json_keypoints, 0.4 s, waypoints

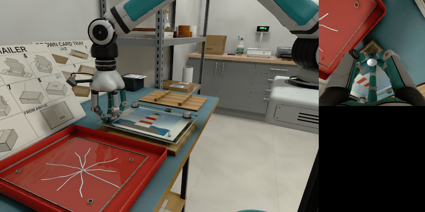R 601 338 59, -1 0 -100, -6 -100 0, 20, tips 0 -17 145, 16 -6 146, 13 13 146, -8 17 146, -16 -7 146. Base. Camera 168 779 315, 46 -82 -34, -87 -50 3
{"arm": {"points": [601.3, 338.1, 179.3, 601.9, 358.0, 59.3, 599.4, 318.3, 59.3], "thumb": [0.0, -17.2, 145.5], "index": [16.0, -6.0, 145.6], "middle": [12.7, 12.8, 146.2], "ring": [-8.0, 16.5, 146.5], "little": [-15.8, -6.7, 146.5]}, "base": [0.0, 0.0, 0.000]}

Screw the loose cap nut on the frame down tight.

{"arm": {"points": [599.8, 338.2, 179.6, 600.5, 358.0, 59.7, 597.8, 318.8, 59.6], "thumb": [0.0, -18.2, 145.4], "index": [16.2, -6.1, 145.6], "middle": [13.0, 13.3, 146.7], "ring": [-7.6, 17.0, 146.4], "little": [-16.3, -6.3, 146.4]}, "base": [0.2, 0.6, 0.000]}
